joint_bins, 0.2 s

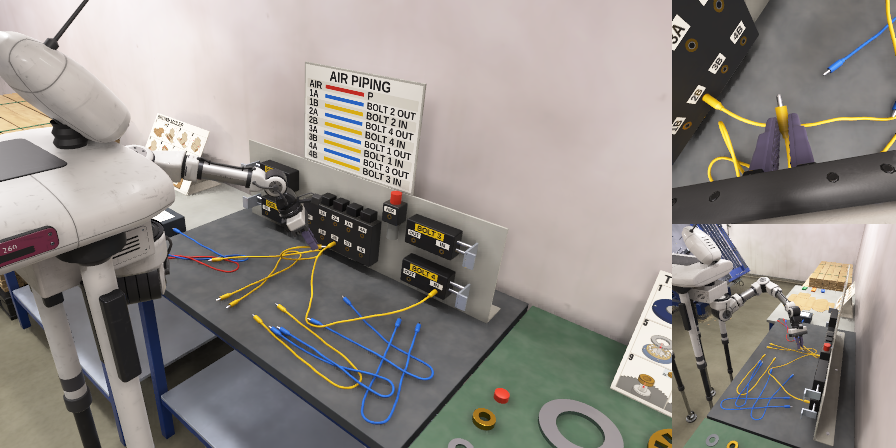R joints -64 109 97 109 -109 -49 4, 782 0 986, 34 -35 -87, -71 -70 1, 12. Torso joints 649. Base. Camera -150 -853 1705, 69 57 -46, 65 -76 4

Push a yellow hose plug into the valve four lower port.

151 141 141 130 169 135 28 0 129 128 128 128
